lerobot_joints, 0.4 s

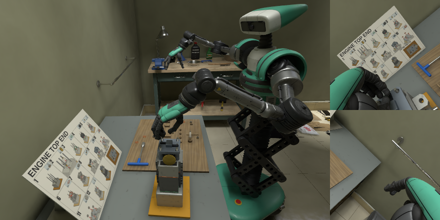R joints 92 68 -67 113 76 -78 35, 506 -245 322, 1 1 -100, 98 17 1, 96, tips 15 -13 123, 23 104 125, 6 106 125, -10 40 66, -22 39 59. L joints 46 69 -10 82 74 -82 -7, 523 510 284, 0 -4 -100, -100 8 0, 7, tips 18 -49 115, 20 -71 126, 4 -72 123, -12 -83 121, -27 -87 109. Torso joints 279. Base. Camera 505 1062 646, 5 -89 -44, -100 -4 -4
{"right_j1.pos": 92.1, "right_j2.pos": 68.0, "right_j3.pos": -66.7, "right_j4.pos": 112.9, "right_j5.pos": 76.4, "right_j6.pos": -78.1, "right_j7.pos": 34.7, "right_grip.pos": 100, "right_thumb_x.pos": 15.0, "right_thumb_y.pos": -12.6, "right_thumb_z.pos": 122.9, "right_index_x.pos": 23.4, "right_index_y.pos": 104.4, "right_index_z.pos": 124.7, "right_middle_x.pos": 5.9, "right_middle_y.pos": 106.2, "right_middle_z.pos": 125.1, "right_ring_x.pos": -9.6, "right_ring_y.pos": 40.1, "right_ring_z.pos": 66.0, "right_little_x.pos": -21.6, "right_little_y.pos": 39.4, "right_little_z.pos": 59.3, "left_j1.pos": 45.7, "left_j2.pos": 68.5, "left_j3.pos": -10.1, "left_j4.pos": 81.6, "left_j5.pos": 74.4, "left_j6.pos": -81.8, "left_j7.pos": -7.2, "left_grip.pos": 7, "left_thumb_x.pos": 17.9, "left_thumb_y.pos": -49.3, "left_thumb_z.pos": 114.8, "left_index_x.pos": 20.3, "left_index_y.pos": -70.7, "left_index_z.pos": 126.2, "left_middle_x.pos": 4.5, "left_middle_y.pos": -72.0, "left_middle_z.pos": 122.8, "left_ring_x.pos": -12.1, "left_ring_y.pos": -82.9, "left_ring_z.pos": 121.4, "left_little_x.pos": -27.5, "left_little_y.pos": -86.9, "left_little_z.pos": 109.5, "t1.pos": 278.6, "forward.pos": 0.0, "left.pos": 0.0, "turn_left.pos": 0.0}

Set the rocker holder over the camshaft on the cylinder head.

{"right_j1.pos": 92.1, "right_j2.pos": 68.0, "right_j3.pos": -66.7, "right_j4.pos": 112.9, "right_j5.pos": 76.4, "right_j6.pos": -78.1, "right_j7.pos": 34.7, "right_grip.pos": 100, "right_thumb_x.pos": 15.1, "right_thumb_y.pos": -12.2, "right_thumb_z.pos": 123.1, "right_index_x.pos": 23.5, "right_index_y.pos": 105.8, "right_index_z.pos": 124.6, "right_middle_x.pos": 5.9, "right_middle_y.pos": 106.2, "right_middle_z.pos": 125.1, "right_ring_x.pos": -9.6, "right_ring_y.pos": 40.2, "right_ring_z.pos": 66.0, "right_little_x.pos": -20.8, "right_little_y.pos": 39.2, "right_little_z.pos": 58.6, "left_j1.pos": 41.0, "left_j2.pos": 69.0, "left_j3.pos": -8.7, "left_j4.pos": 82.5, "left_j5.pos": 75.0, "left_j6.pos": -78.7, "left_j7.pos": -7.3, "left_grip.pos": 18, "left_thumb_x.pos": 14.8, "left_thumb_y.pos": -34.7, "left_thumb_z.pos": 124.4, "left_index_x.pos": 21.3, "left_index_y.pos": -66.4, "left_index_z.pos": 125.2, "left_middle_x.pos": 4.3, "left_middle_y.pos": -65.6, "left_middle_z.pos": 125.4, "left_ring_x.pos": -12.1, "left_ring_y.pos": -74.8, "left_ring_z.pos": 121.5, "left_little_x.pos": -27.6, "left_little_y.pos": -78.6, "left_little_z.pos": 109.5, "t1.pos": 278.5, "forward.pos": 0.4, "left.pos": 0.0, "turn_left.pos": 0.0}
